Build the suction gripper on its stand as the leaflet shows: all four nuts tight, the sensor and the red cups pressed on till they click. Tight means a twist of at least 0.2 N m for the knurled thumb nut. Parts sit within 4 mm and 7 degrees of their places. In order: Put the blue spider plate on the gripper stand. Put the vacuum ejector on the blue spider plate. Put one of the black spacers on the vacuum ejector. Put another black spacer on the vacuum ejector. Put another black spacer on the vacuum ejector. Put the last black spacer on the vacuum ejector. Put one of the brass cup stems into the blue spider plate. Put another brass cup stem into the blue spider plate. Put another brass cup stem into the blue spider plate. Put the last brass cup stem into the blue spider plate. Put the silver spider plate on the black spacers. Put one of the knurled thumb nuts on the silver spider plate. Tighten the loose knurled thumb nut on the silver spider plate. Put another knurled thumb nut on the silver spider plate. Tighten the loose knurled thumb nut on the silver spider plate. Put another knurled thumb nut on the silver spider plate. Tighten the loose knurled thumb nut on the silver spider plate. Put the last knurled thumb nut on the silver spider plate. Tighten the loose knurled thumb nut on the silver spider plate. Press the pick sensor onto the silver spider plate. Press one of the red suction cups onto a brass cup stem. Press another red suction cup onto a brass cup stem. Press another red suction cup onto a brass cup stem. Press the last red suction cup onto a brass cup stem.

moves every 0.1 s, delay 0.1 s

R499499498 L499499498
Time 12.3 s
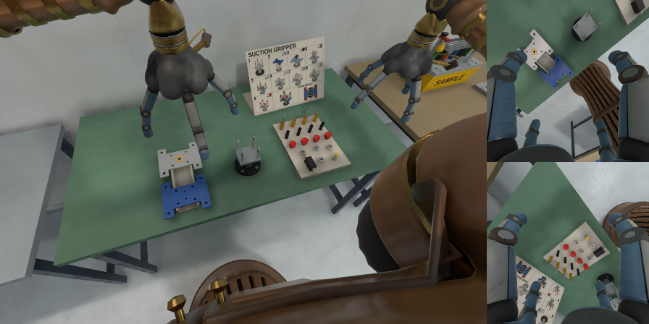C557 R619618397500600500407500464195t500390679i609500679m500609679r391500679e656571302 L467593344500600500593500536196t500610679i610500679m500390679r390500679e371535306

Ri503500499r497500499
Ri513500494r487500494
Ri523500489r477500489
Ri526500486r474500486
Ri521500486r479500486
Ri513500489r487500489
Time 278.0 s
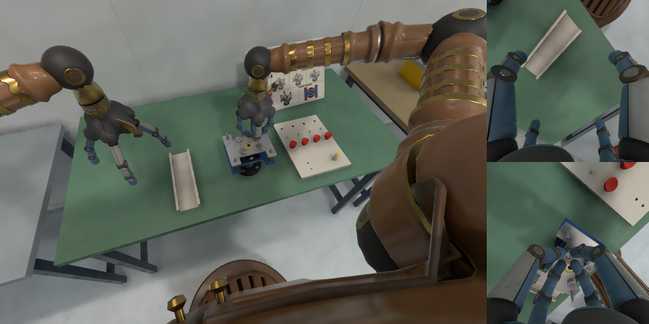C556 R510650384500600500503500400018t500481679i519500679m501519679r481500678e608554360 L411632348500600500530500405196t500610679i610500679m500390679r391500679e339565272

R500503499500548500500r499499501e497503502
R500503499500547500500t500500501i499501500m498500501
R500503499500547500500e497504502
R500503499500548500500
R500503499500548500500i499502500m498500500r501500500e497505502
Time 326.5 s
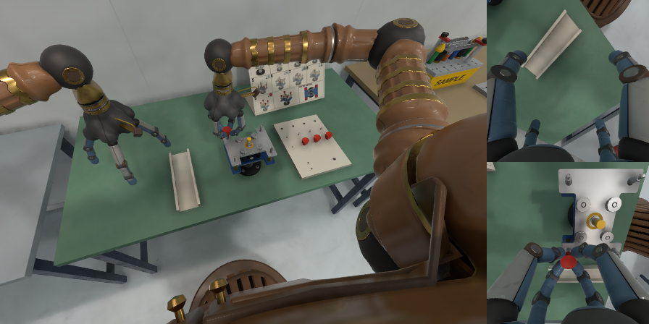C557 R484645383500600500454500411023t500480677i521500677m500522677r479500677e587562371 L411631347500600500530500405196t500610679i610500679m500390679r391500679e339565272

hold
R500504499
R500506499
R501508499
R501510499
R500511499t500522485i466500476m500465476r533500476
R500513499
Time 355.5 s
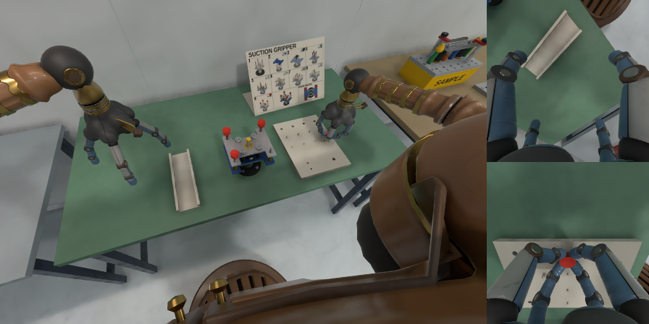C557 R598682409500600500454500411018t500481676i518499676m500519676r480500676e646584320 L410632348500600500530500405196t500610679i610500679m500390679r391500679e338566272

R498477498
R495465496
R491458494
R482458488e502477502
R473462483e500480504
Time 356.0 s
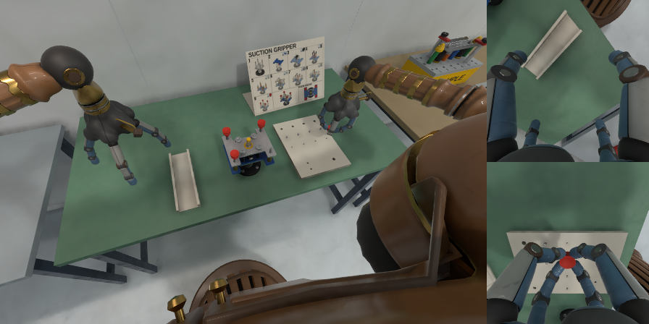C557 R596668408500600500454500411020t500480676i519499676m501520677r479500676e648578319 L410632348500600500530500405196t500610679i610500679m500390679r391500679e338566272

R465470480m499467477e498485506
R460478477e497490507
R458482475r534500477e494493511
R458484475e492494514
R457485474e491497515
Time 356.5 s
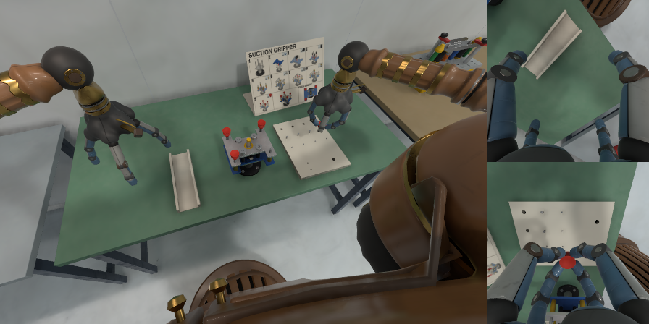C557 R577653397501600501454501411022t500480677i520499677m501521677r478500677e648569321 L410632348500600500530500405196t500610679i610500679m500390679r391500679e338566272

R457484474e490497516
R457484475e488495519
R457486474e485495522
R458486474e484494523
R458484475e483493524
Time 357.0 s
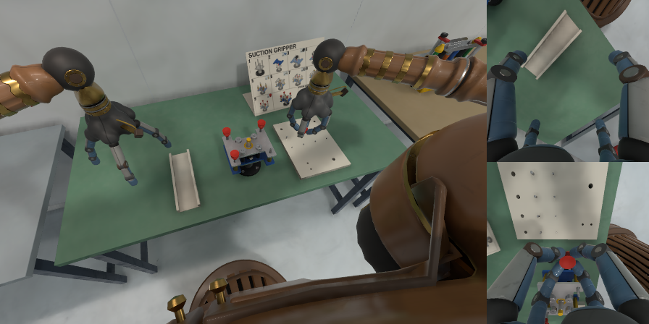C557 R554645383501600500454501411023t500479677i520499677m501521677r478500677e643567329 L411633348500600500530500405196t500610679i610500679m500390679r391500679e339566272

R457485474i467502477m498466476e479495526
R458486475
R461494476
R466503479
R478511486
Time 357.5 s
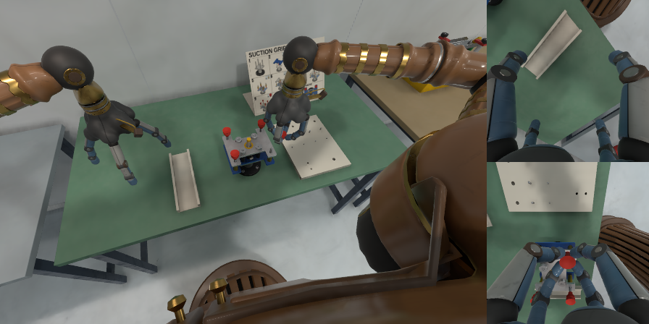C557 R532638370501600500454501411023t500479677i520499677m500522677r478500677e632563343 L411632348500600500530500405196t500610679i610500679m500390679r391500679e339566272

R490514493500500501500
R497509497
R500503498
hold
hold
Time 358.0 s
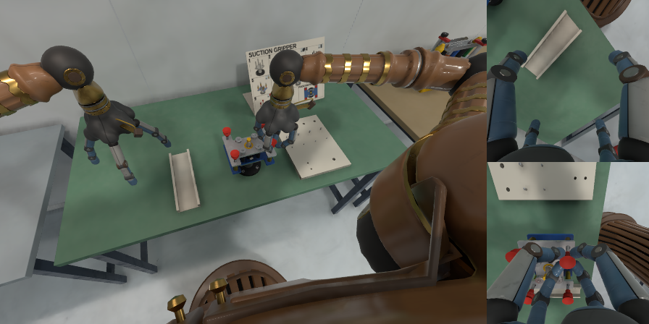C557 R525643366500600500454500411023t500479677i520499677m500522677r478500677e627567347 L411632348500600500530500405196t500610679i610500679m500390679r391500679e339566272

hold
hold
R500500499
R501502499e499500501
R501503498e499499501
R500503499
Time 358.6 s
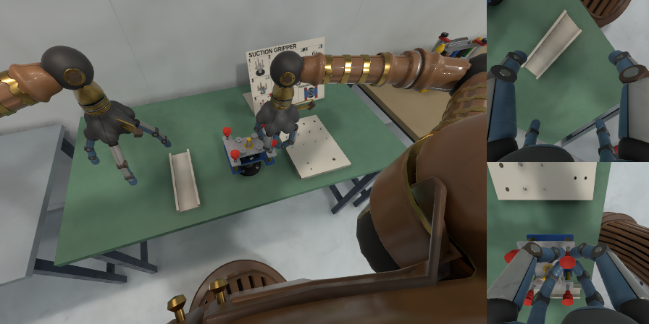C557 R526644366500600500454500411023t500479677i520499677m500522677r478500677e628567346 L411632348500600500530500405196t500610679i610500679m500390679r391500679e339566272

R499503499
R499504499i468502478m497465476r535499476
R500504499
hold
hold
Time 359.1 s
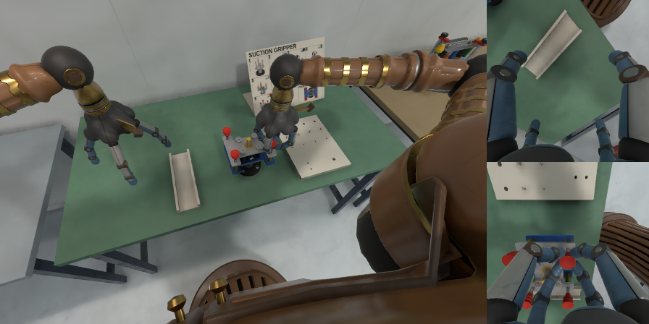C557 R526646366500600500454500411023t500479677i520499677m500522677r478500677e628568347 L411632348500600500530500405196t500610679i610500679m500390679r391500679e339566272

hold
R500504498
R500506498
R500507498
R500509499
R500511499t500523486i467501477m500466476r535500477
R500512498
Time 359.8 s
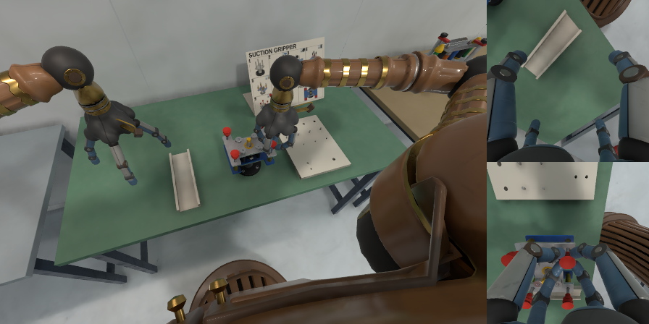C556 R526646367500600501454500411022t500479677i520499676m500521677r478500677e628569347 L411632348500600500530500405196t500610679i610500679m500390679r391500679e339566273

R500513499
hold
hold
R501506498
R501501498t500518490i474501484m500473484r527500484
R500501498499498500500t500506496i490500495m500490495r510500495
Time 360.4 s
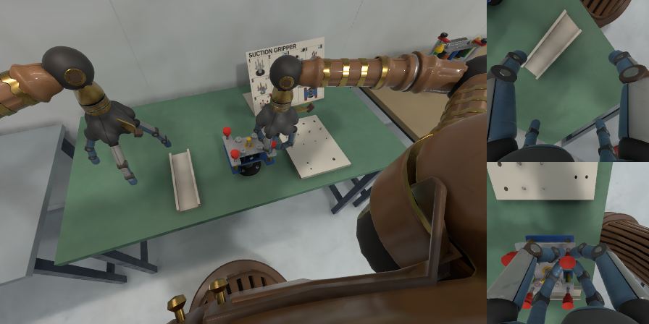C556 R526646367500600501454501411023t500479677i520499676m500522677r478500677e628568347 L411632348500600500530500405196t500610679i610500679m500390679r391500679e339566273

R500501498500497500500t500500499i500500499m500500499r501500500
R500501498500498500500t500499500i501500500m500501500r499500500
Rt500499500i501500500m500501500r499500500
Rt500498500i501500500m500501500r499500500
R500499498i502500499m500502499r498500499
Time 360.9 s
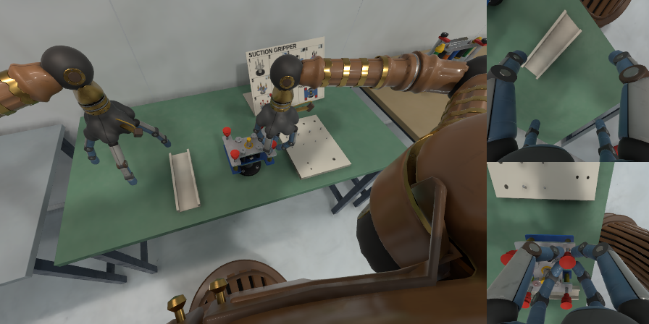C557 R526646366500600500456500410028t500477677i522499677m500524677r475500678e628568346 L411632348500600500530500405196t500610679i610500679m500390679r391500679e339566272

R500489498t500498499
R500477499t500499500m500501500
R503465503e500478500 Le501502502
R507459508t500496501i506500501m500505501r496500501e503474497
R514461518t500489501i513500502m500511501r490500501
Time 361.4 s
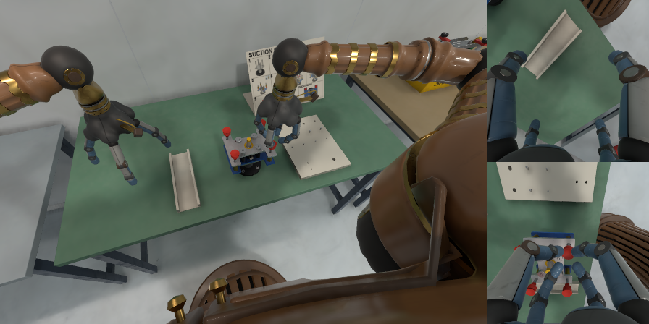C557 R527635367500600500456500410032t500474677i524499676m500526677r473500677e628563346 L411632348500600500530500405196t500610679i610500679m500390679r391500679e339566272

R521468528t500483501i518501502m500517501r484500501
R524475532t500486501i515501502m500514501r486500501
R524481530t500492501e504492494
R519487523m500504501e503493496
R512491516e500495499
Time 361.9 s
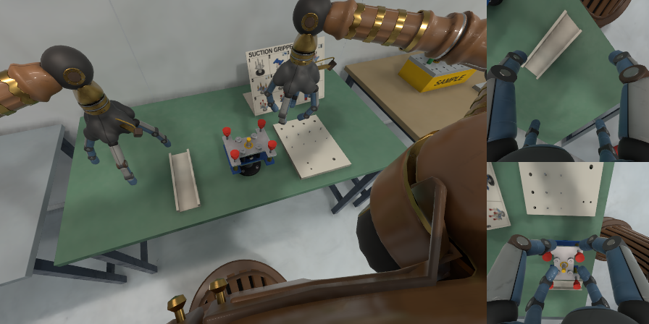C557 R538620382500600500457499410067t500456679i543500679m500543678r456500678e633555340 L411632348500600500530500405196t500610679i610500679m500390679r391500679e339566272

R505495507t500499500i501500500
R501497501
hold
hold
hold
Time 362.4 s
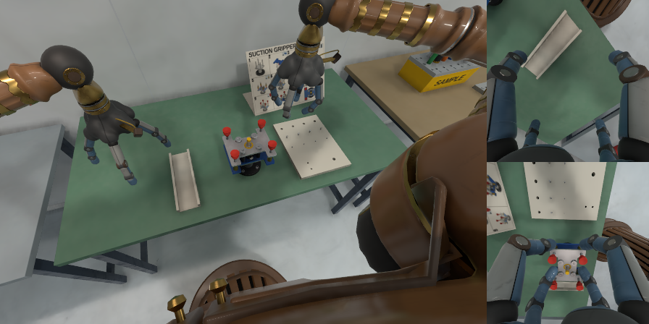C557 R540618386500600500456500410069t500455679i545500679m500544679r456500679e634553339 L411632348500600500530500405196t500610679i610500679m500390679r391500679e339566272

hold
hold
hold
hold
hold
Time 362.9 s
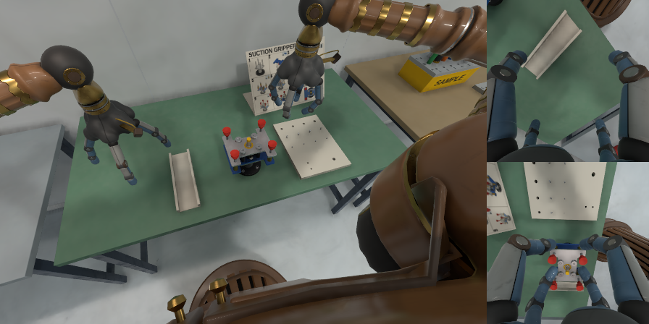C557 R540618386500600500456500410069t500455679i545500679m500544679r456500679e634553339 L411632348500600500530500405196t500610679i610500679m500390679r391500679e339566272

done
